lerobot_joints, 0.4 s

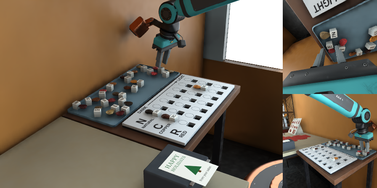R joints 27 2 113 -1 52 2, 626 -294 50, 21 -12 -97, 49 87 0, 33. Base. Camera 408 996 589, 21 -86 -46, -98 -22 -3
{"j1.pos": 27.3, "j2.pos": 1.6, "j3.pos": 112.6, "j4.pos": -0.5, "j5.pos": 51.6, "j6.pos": 2.3, "grip.pos": 30, "forward.pos": 0.0, "left.pos": 0.0, "turn_left.pos": 0.0}

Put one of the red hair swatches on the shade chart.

{"j1.pos": 27.3, "j2.pos": 2.4, "j3.pos": 113.9, "j4.pos": -0.1, "j5.pos": 49.6, "j6.pos": -0.4, "grip.pos": 30, "forward.pos": 0.0, "left.pos": 0.0, "turn_left.pos": 0.0}
